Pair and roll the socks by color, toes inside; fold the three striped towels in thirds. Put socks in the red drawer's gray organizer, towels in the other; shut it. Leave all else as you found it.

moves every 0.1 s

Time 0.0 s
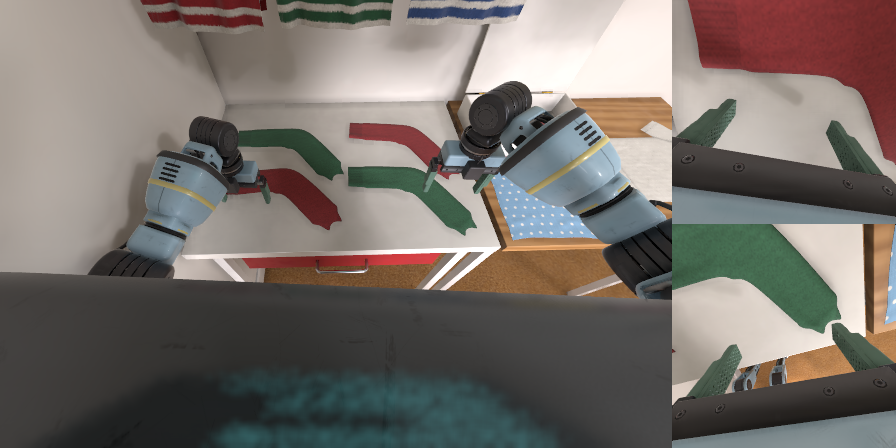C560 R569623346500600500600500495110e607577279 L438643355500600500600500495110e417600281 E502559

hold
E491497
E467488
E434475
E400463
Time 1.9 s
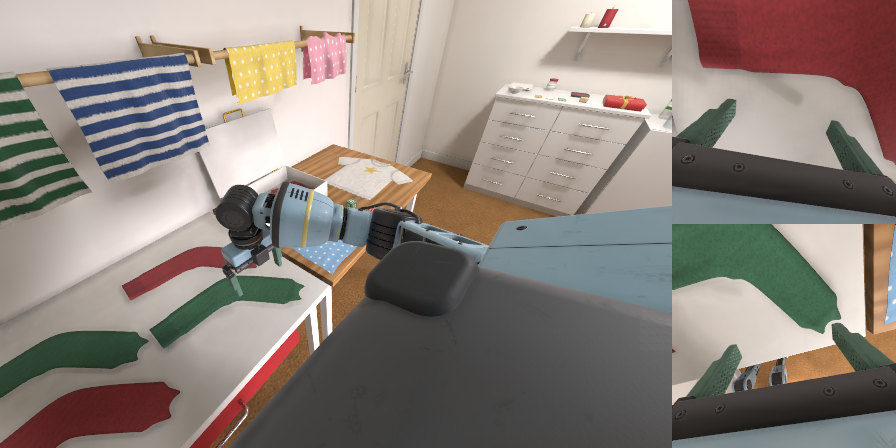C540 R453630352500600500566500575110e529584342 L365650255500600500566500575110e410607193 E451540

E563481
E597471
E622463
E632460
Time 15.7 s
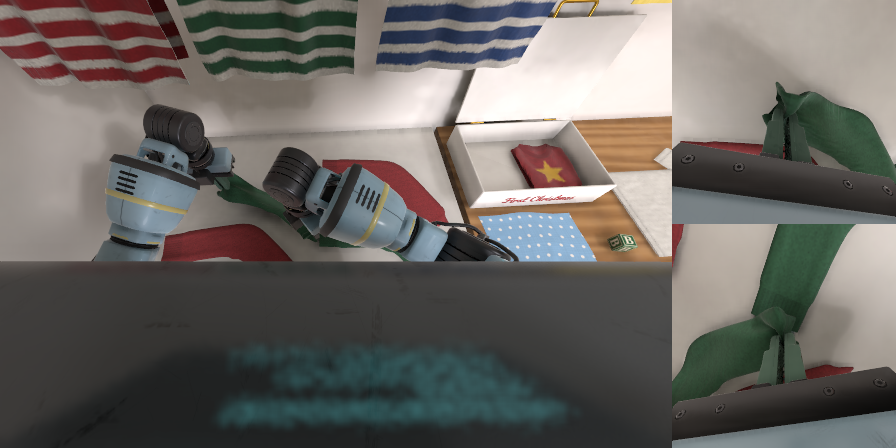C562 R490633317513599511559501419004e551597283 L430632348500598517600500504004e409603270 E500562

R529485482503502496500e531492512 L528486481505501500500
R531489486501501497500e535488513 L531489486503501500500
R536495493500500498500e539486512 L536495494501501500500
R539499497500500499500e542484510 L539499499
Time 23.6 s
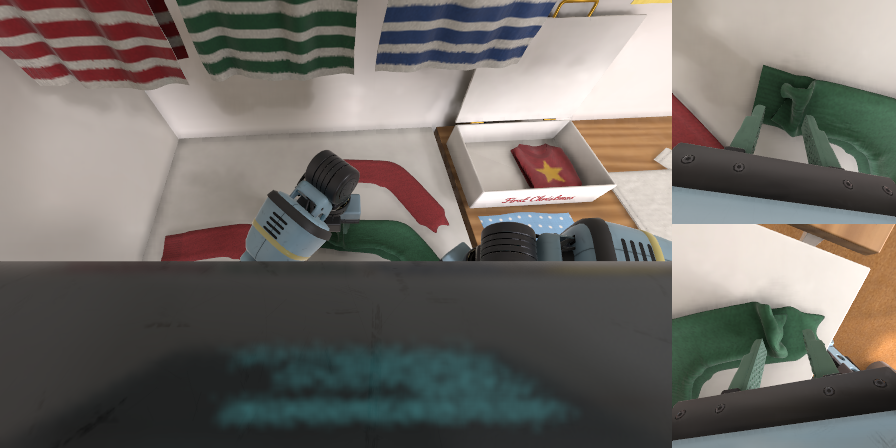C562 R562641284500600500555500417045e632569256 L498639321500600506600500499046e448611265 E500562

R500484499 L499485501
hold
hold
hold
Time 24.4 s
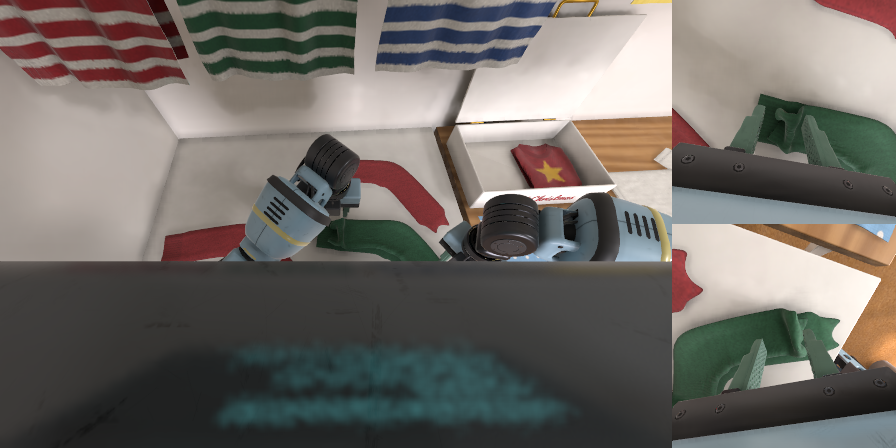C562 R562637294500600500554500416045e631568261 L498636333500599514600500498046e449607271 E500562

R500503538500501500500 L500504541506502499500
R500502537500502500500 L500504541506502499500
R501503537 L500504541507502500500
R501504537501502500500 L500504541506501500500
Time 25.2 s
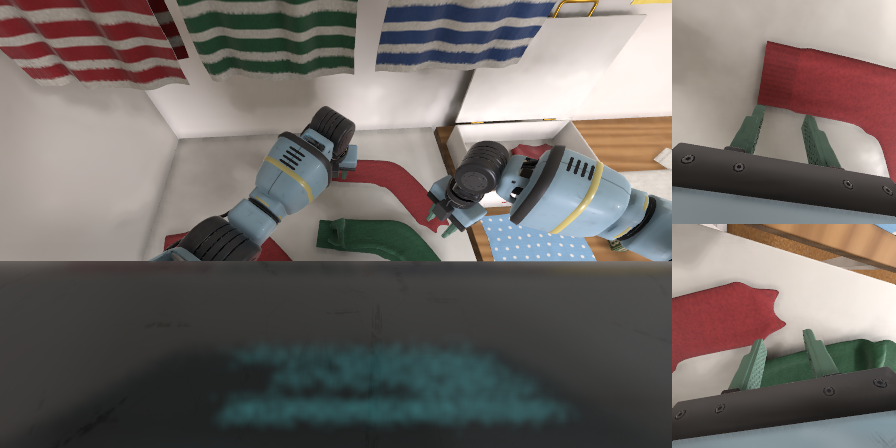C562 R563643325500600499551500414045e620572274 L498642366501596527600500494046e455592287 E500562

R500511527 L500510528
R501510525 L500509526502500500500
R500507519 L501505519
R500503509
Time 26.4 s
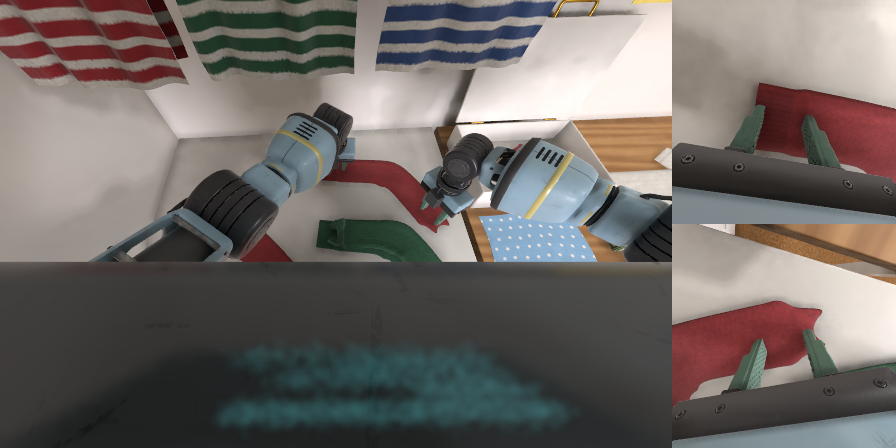C562 R563649335500600500551500414045e613574279 L499647377502596529600500495046e464576295 E500562

L500504501
R500501500
hold
L500501500
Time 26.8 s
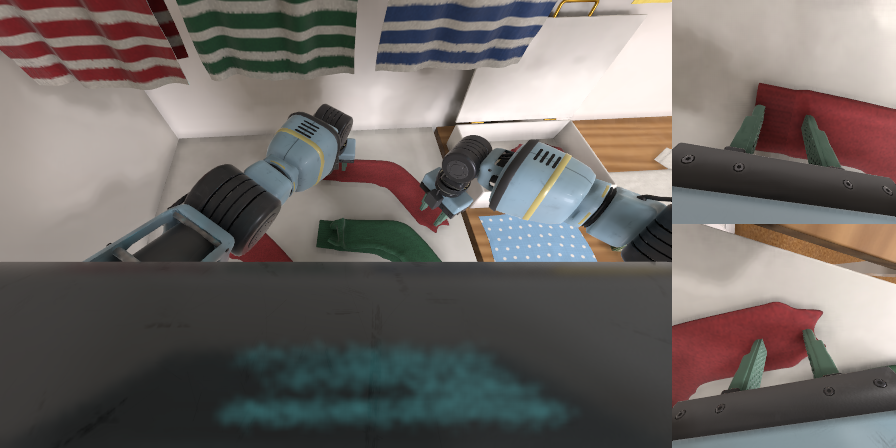C562 R563650335500600500551500414045e613575279 L499648378502596529600500495046e465574295 E500562

hold
hold
R500502500
R500503500
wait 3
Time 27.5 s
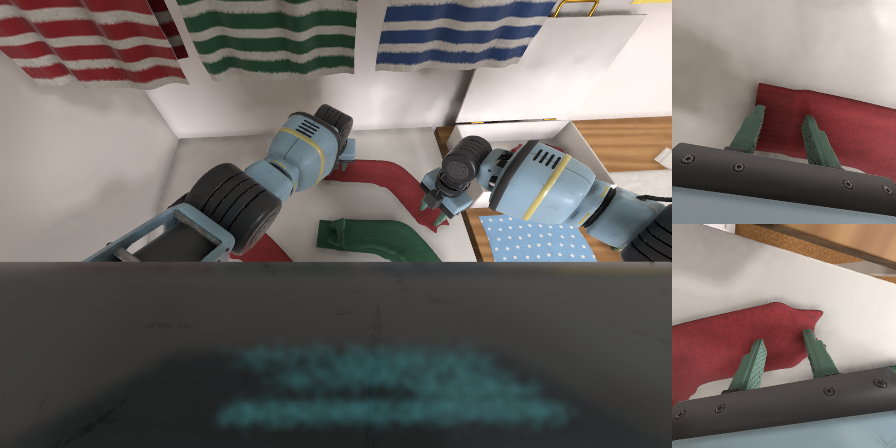C562 R563650335500600500551500414045e613575279 L499648378502596529600500495046e465574295 E500562

Le500496502
L499501501
hold
L500500501
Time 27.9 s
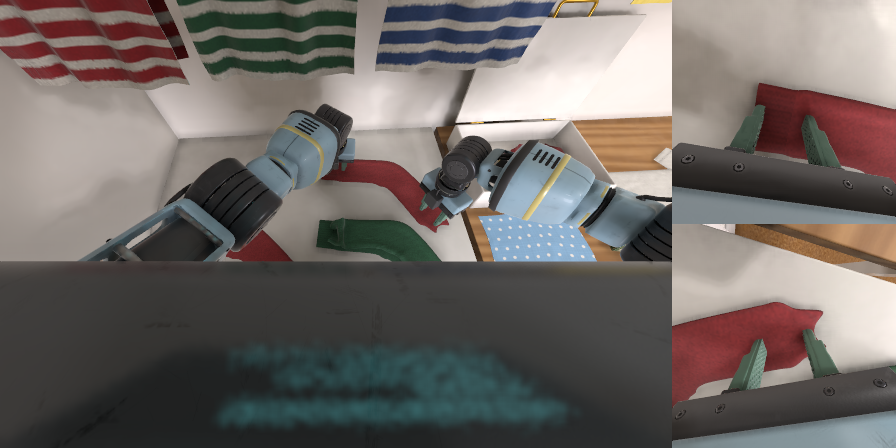C562 R563651336500600500551500414045e613575280 L499648378502596529600500494046e466572296 E500562

Le495500502
L499500501e493500503
Le494499502
L499500501
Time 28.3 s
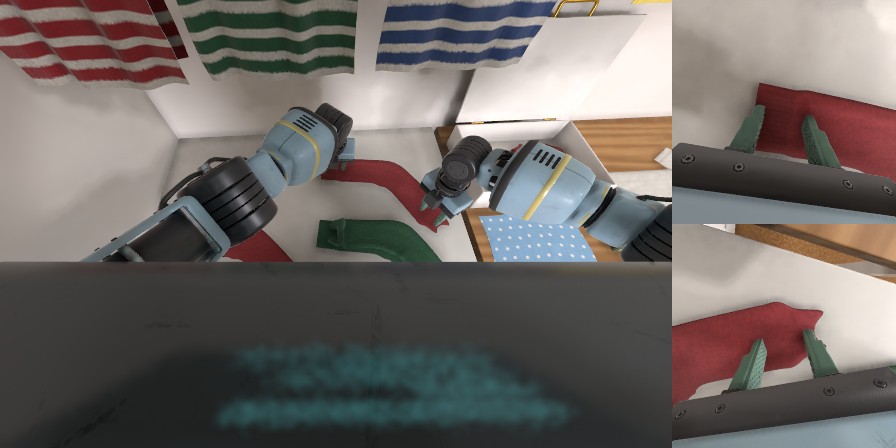C562 R563650335500600500551500414045e613575279 L499649378502596529600500494046e464571297 E500562

L500500501501500500500
L501499501e496498502
L499500501e499495503
R500503500500500500497 L499499502500499500497e502495502
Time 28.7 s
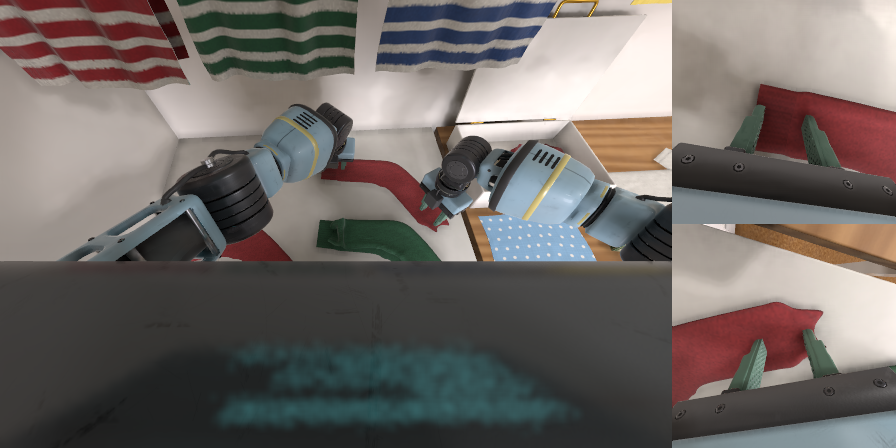C562 R563651336500600500551500414045e613575280 L499648378502595530600500494046e464570298 E500562

R500502501 L501501500e503498500
R499502502 L503500500500500500497e506498499
R499502502500500500497 L503500500e508497498
R498502502 L503500500500500500497e509497497
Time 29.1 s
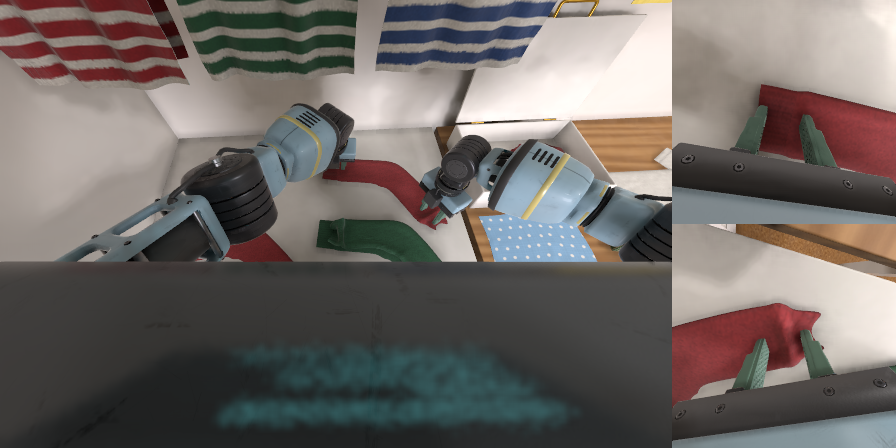C562 R563650336500600500551501414040e612575280 L500649378502596530600500495037e466569297 E500562

R498502503500500500497 L503500499500500500500e507498498
R497502504 L504501498500500500497e505499498
R497502504500500500497
R497502504 L500500501500500500497
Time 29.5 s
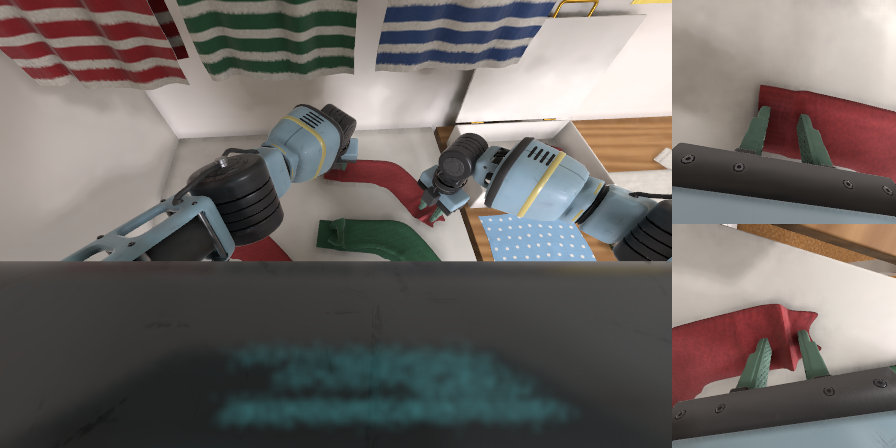C562 R562651338500600500551501414034e611575281 L501649377502595530600500495031e468569296 E500562

R498502502500500500497
L500500500500500500497
R500502500500500500497
L500500500500500500497
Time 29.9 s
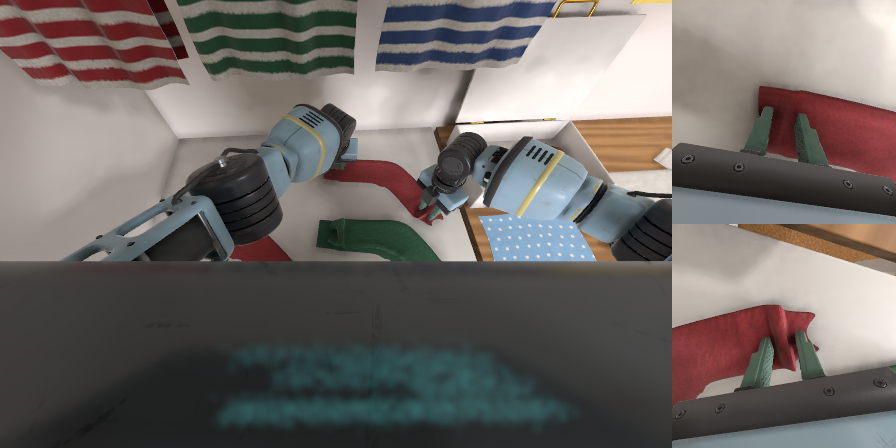C562 R561651338500600501551501414028e610575281 L501649377502595530600500495025e468569297 E500562

R500502500499500500497
L500501500500500500497
R500502500500500500497 L500501500
L500500500500500500497
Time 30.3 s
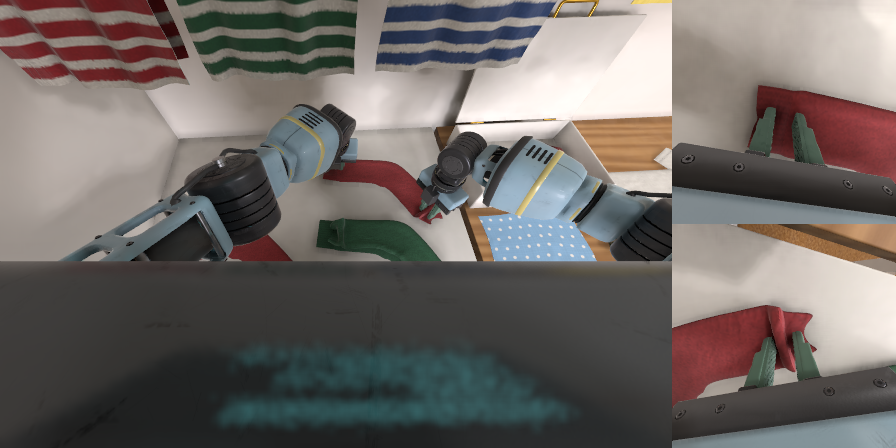C562 R561651338500600500551501414022e610575281 L501649377502595530600500495019e467569297 E500562

R500502499500500500497
L500501500500500500497
R500502499500500499497
L501500500500500500497
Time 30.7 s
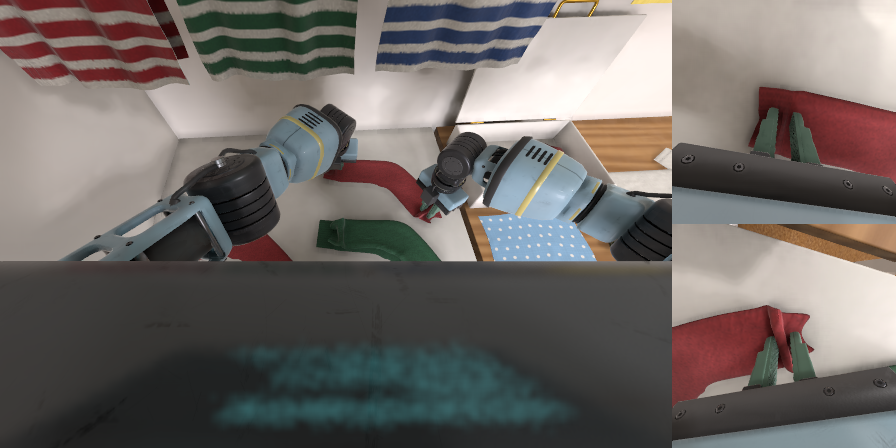C562 R561651338500600501551501414016e610575281 L501649377502595530600500495013e467569297 E500562

R500502499499500500497
L500500500500500500497
R500502500500500500497
L499500500499500500497e506498498
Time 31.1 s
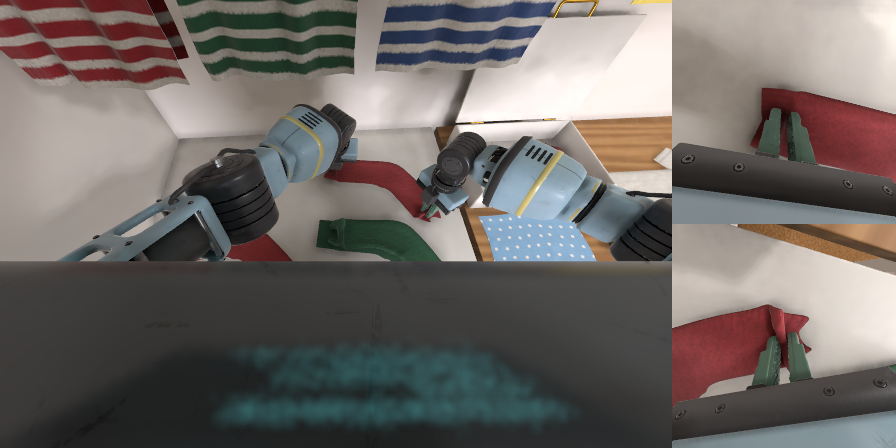C562 R561651338500600500551500414011e610575281 L501649377502595530600500495005e466570297 E500562

R500502499500500500497 L500500500
L501501499500500500497
R501502500499500500497
Le500500500
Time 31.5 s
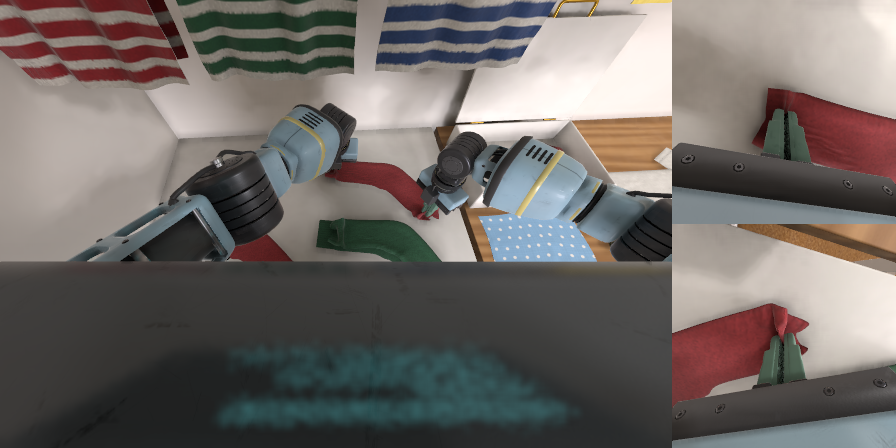C562 R561650338500600500551500414003e610575281 L501648377502596529600500495003e467569297 E500562

hold
hold
R500502499 L500501500500500500507
R500502499500500500507
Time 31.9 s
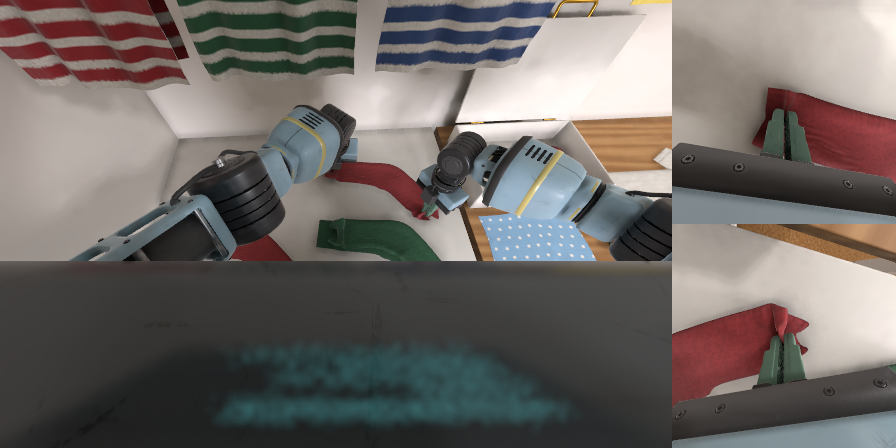C562 R561651338500600500551500414003e610575281 L501649378502595530600500495004e468569296 E500562

L500500501500500500507
hold
L500500500
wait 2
R500498498500499499500 L501496499e479507506
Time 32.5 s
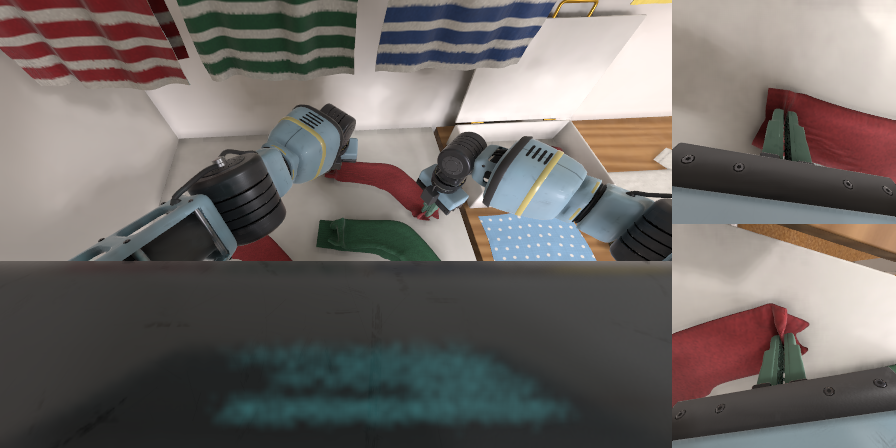C562 R561651338500600500551500414004e610575281 L501649378502595530600500495004e468569296 E500562

R499493497501499497500 L501491497e467510509
R497489498501500497500 L499490495499501500500e470507507
R497486498501500497500 L500487495
R498486497502500496500 L501487494
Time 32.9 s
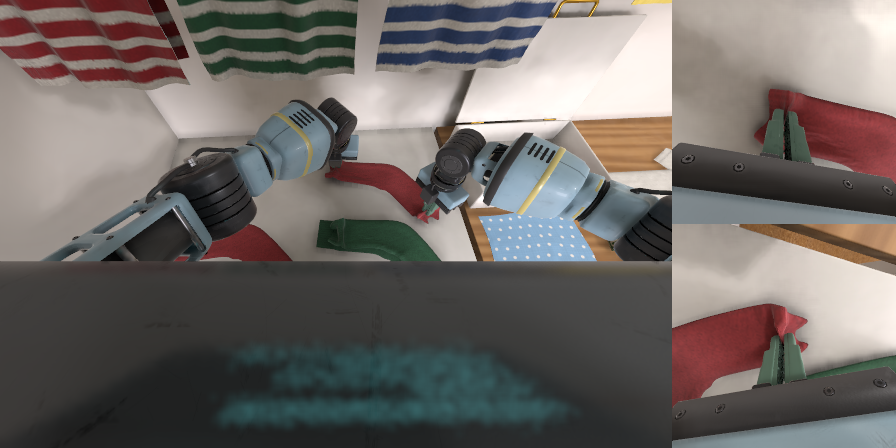C562 R561646337504600502551499414004e611574282 L501644376502596529600500494004e456572299 E500562

R497486496503500496500 L500486493
R495486495503500496500 L499487492
R495486495502500495500 L498487492
R495486495502500495500 L499487492
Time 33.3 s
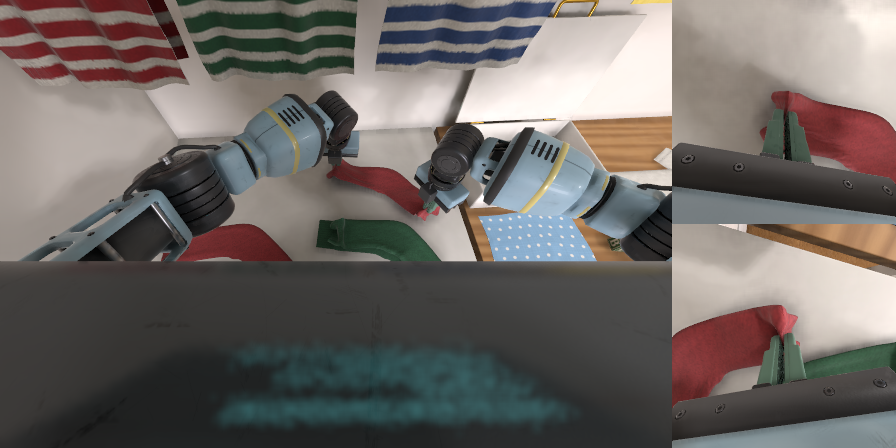C562 R559640335510599506551500414004e611572282 L500638372502596529600500494004e448572301 E500562

R495486495503500495500e499493505 L499487492
R497489495502500496500 L499490493
hold
hold
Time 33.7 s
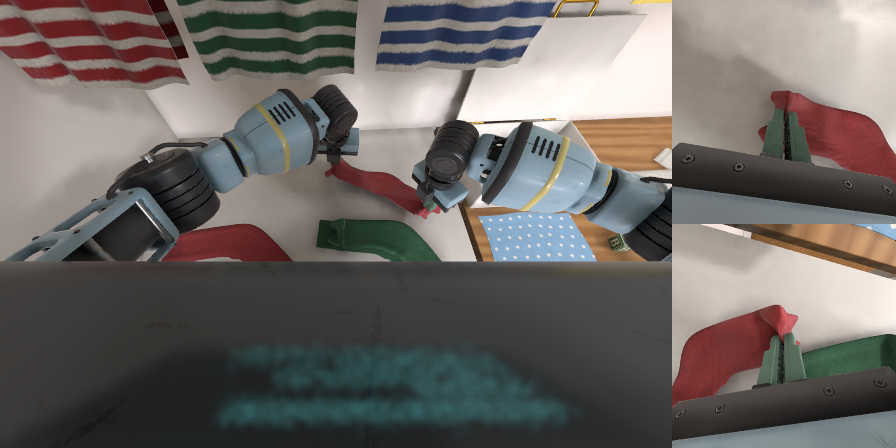C562 R557636333515598509551499414004e611570284 L500634370502596529600500494004e443572302 E500562

hold
L501500500
hold
L500500500
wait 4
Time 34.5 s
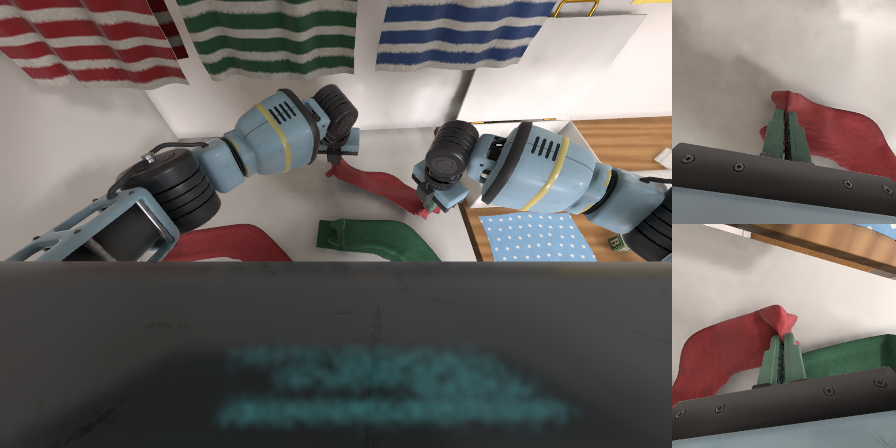C562 R557636333515598508551499414004e611570284 L500634370502596529600500494004e443572302 E500562

Le503508496
Le506515492
R500500500 L501501499e508517491
Le508515491
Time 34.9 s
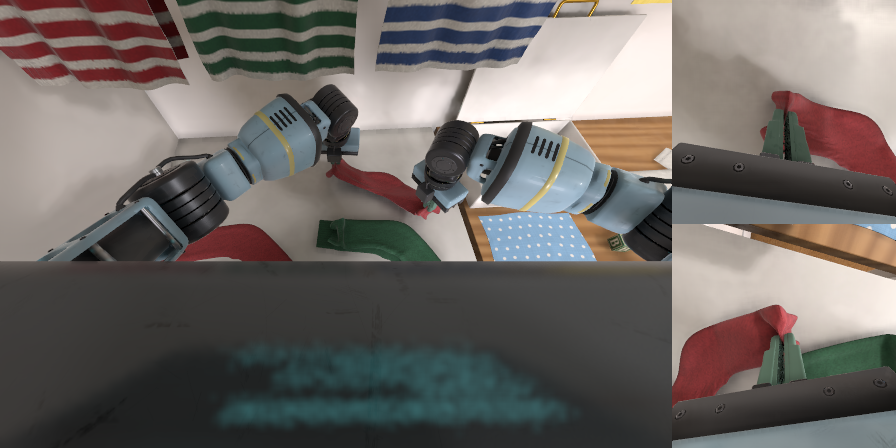C562 R557636333515598508551499414004e611570284 L500634370502596529600500494004e445577299 E500562

L500501499500500500500e509514491
Le510513491
L500501499e512513491
Le513512490
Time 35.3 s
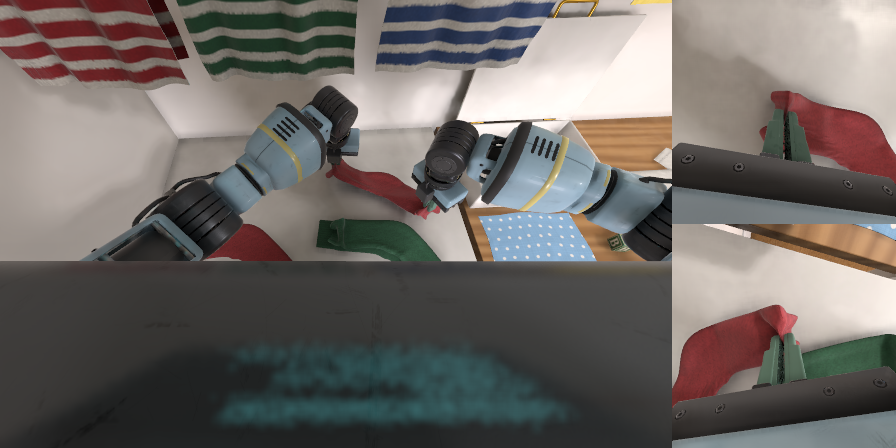C562 R557636334515598508551499414004e611570284 L500634370502596529600500494004e449583295 E500562

Le514510491
L501500500e514509491
L501501499e514508492
Le509505495
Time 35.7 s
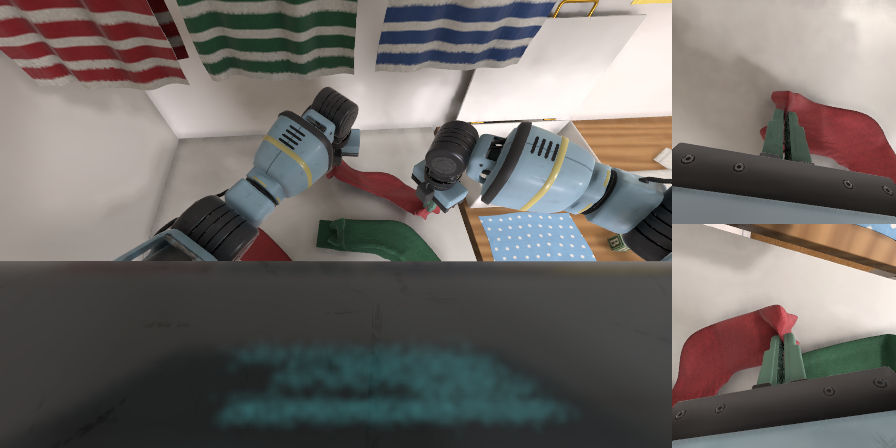C562 R557636333515598508551499414004e611570284 L500634370502596529600500494004e455587291 E500562

L500500500500500500500
hold
hold
R499499499 L499499499
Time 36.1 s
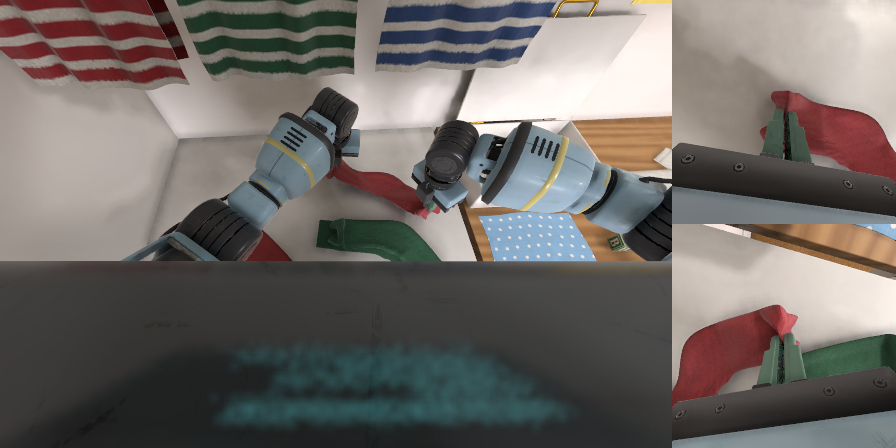C562 R557636334515598508551499414004e611570284 L500634370502596529600500494004e456587290 E500562

R495493495501499499500 L495493495502499500500
R491487490502498497500 L490487490504498500500
R489484488503498497500 L487484486505498500500
R489483488502498497500 L488484485505498500500
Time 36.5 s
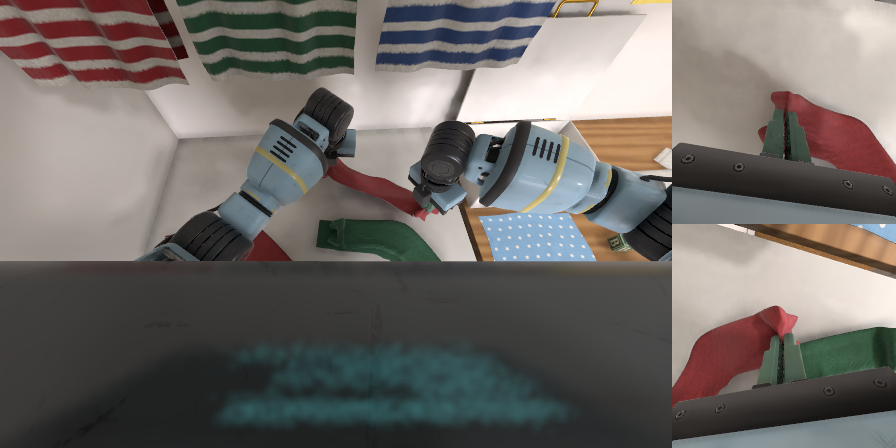C562 R555632331518598511553500415004e611569285 L497630367502594533600500496004e450593287 E500562

R489483488502498497500 L488484486506497500500
R490485489502498497500 L489485487505497500500
R494491493501498498500 L492491492
hold
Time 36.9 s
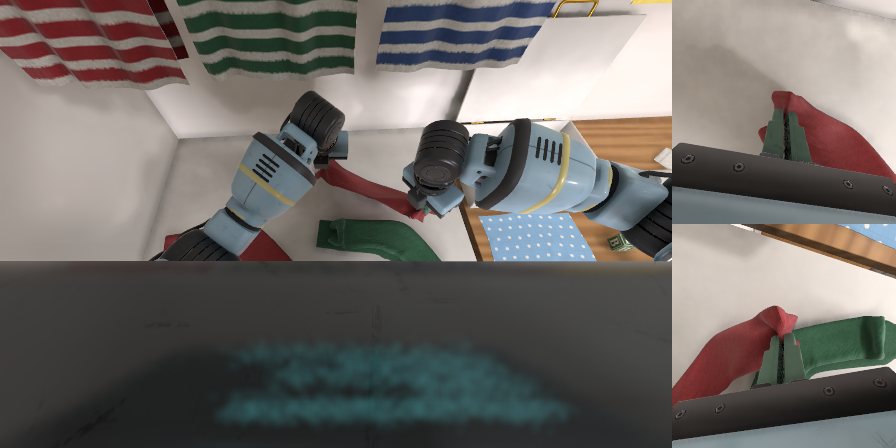C562 R550625326521597515556500417004e609568286 L492623361500592540600500499004e445598283 E500562

hold
R500501500
L500500500501500500500
hold
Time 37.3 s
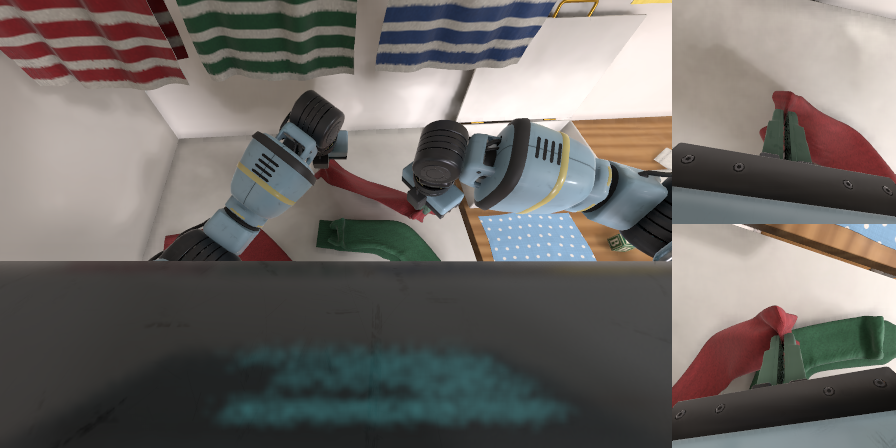C562 R550625326521597514556500417004e609568286 L492623361500591540600500499004e445598283 E500562

L500500500
R499500499
hold
hold
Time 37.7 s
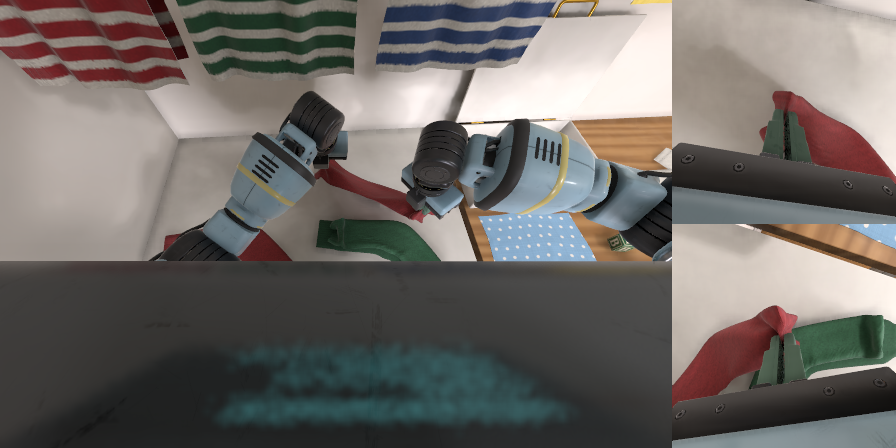C562 R550625325521597514556500417004e609568286 L492623361500591541600500499004e445598283 E500562

hold
B498500500
B488500500
B472500499
B458500499
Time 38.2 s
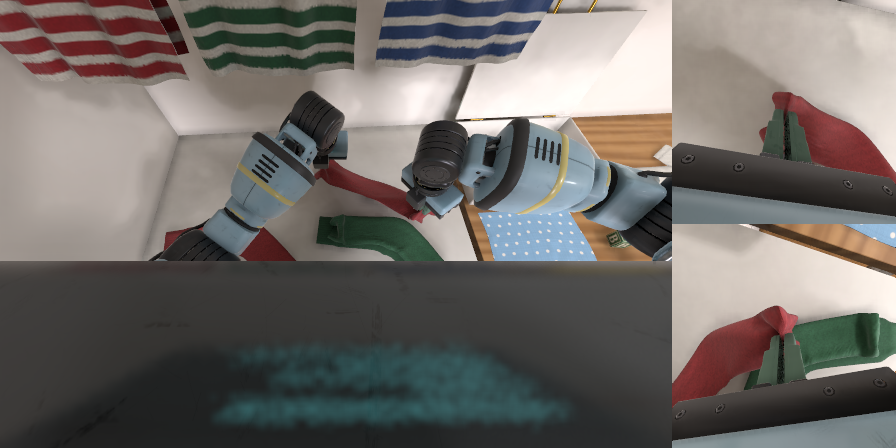C563 R550626325521597514556499417004e609568284 L492624360500592540600500499004e445598281 E500562

B449500499
B448500499
B456500499
B470500499
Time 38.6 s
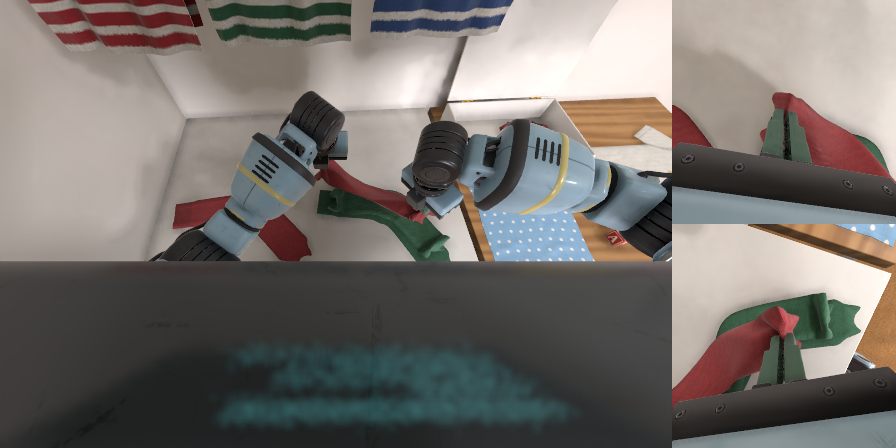C562 R550625326521597515556500417004e609568287 L492623361500591541600500499004e445599284 E500562

B487500500
hold
hold
hold
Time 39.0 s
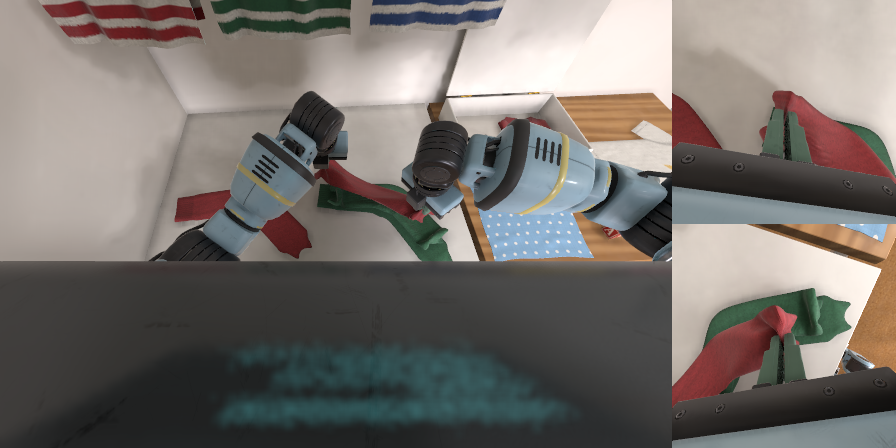C562 R550625325521597514556500417004e609568286 L492624360500591541600500499004e445598282 E500562

hold
hold
hold
hold
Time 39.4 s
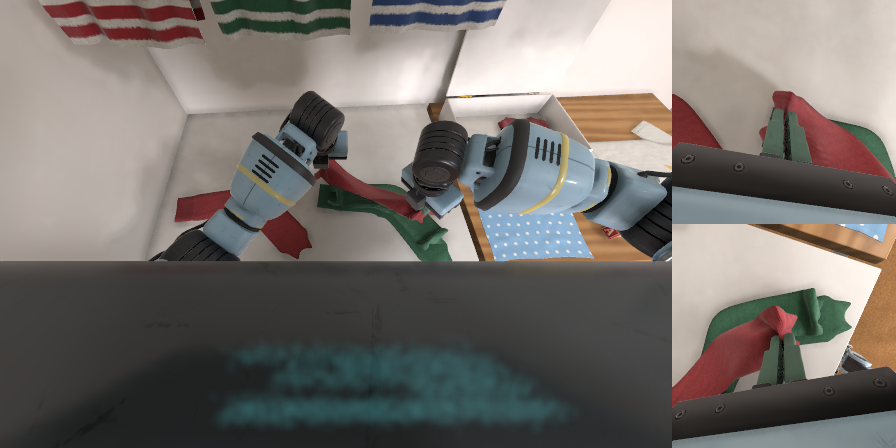C562 R550625326521597514556500417004e609568286 L492623361500591541600500499004e445598283 E500562

hold
hold
hold
hold
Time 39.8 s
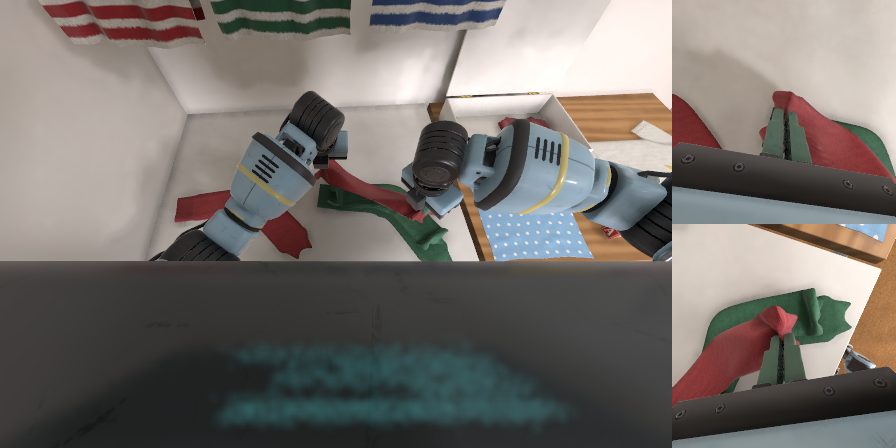C562 R550625326521597514556500417004e609568286 L492623361500591541600500499004e445598283 E500562

hold
hold
hold
hold
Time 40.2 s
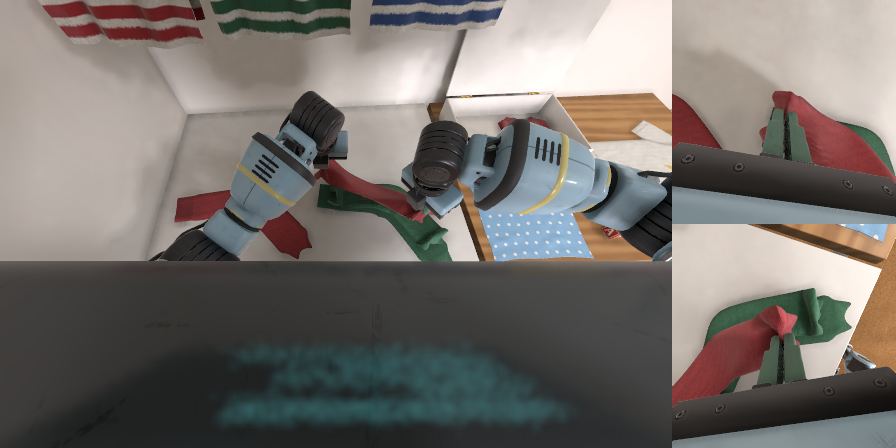C562 R550625325521597514556500417004e609568286 L492623361500591541600500499004e445598283 E500562

hold
hold
hold
R484500502500499501500 L482500500499499501500
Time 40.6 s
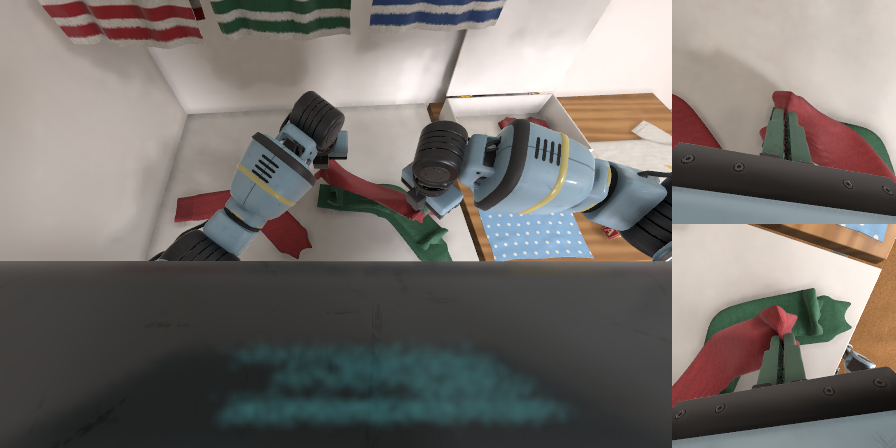C562 R550625325521597514556500417004e609568286 L492623361500591541600500499004e445598283 E500562

R467501505499498501500 L465501500499498502500
R459501506499497501500 L456502500498498501500
R459501507499497501500 L457502500498498501500
R461501506499498502500e468502515 L458501500498497502500
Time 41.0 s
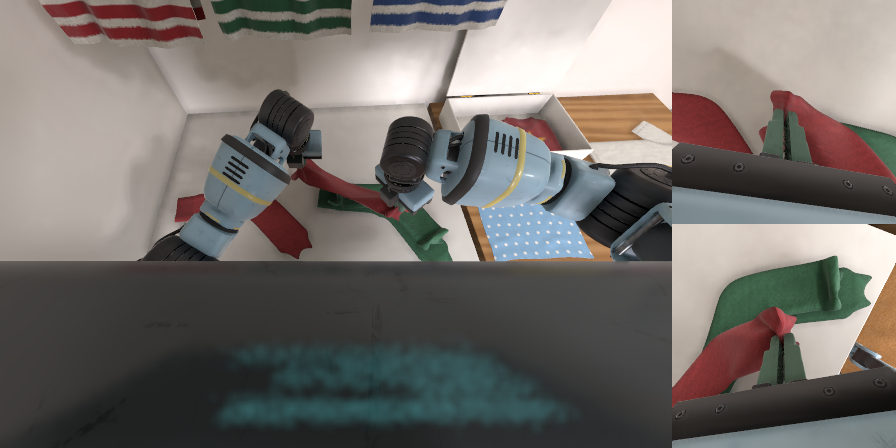C562 R535626328519597514559500419004e597571293 L475624361498592539600502502004e435601281 E500562

R462501506499498502500 L459501500498497503500
R462500506499498502500 L458501500498498502500
R461501506499497502500 L458502499498498502500
R461501506499497502500 L457502499499497502500
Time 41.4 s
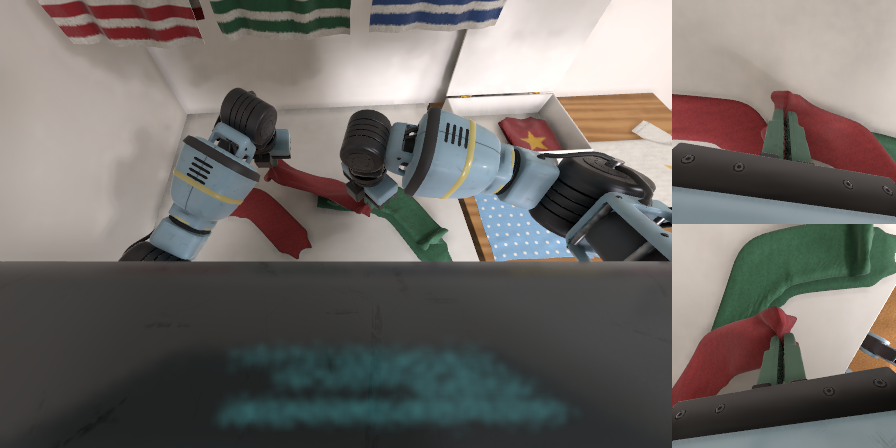C562 R518626331516598512561500421004e582572298 L457624361493593536600505505004e425601279 E500562

R461501506 L458502500499497502500
R461501506499498501500e464497506 L458501500498498502500
R464501505499497502500e467496505 L461501500498498502500
R477500503 L476501500
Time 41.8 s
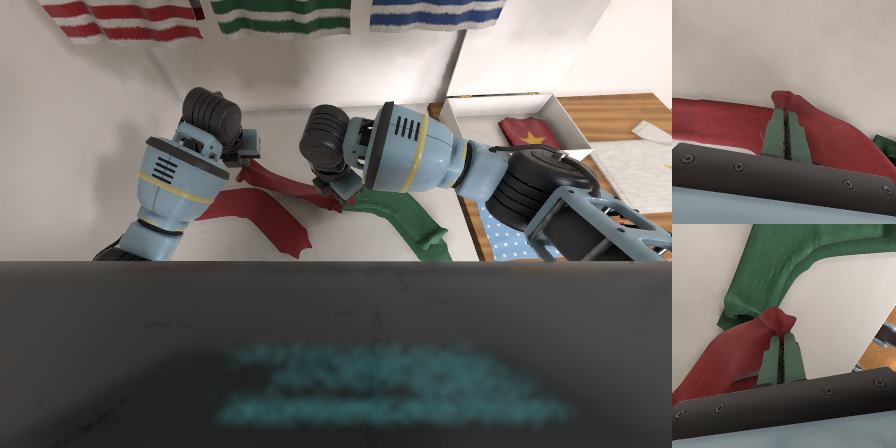C562 R502626333514598511564500423004e567571301 L440625361489594534599508509004e415601277 E500562

R492500501 L492501499
hold
L501499500
hold
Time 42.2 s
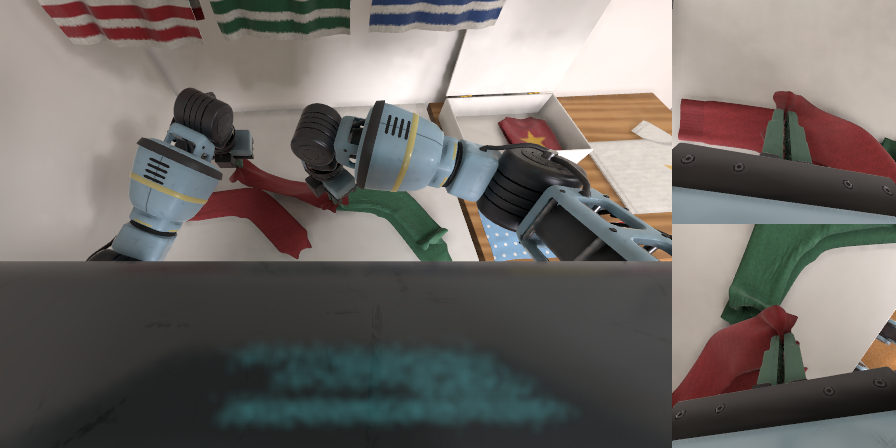C562 R499626334513598511564500423004e565571301 L437625361489594534599509509004e414601277 E500562

hold
hold
R501500501
hold
